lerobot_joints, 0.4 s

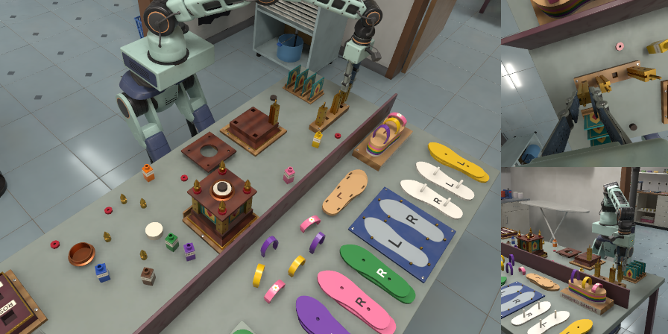R joints -32 62 20 49 -18 72 47, 545 432 909, 0 0 -100, 0 -100 0, 23. Torso joints 354. Base. Camera 1030 -713 1746, -41 52 -75, 73 68 6
{"j1.pos": -32.0, "j2.pos": 62.1, "j3.pos": 19.6, "j4.pos": 48.5, "j5.pos": -17.9, "j6.pos": 71.8, "j7.pos": 47.4, "grip.pos": 17, "t1.pos": 353.9, "forward.pos": 0.0, "left.pos": 0.0, "turn_left.pos": 0.0}

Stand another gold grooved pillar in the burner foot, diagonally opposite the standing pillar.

{"j1.pos": -32.1, "j2.pos": 56.2, "j3.pos": 19.9, "j4.pos": 44.5, "j5.pos": -16.3, "j6.pos": 81.5, "j7.pos": 46.2, "grip.pos": 9, "t1.pos": 354.0, "forward.pos": -0.1, "left.pos": -0.2, "turn_left.pos": 0.0}
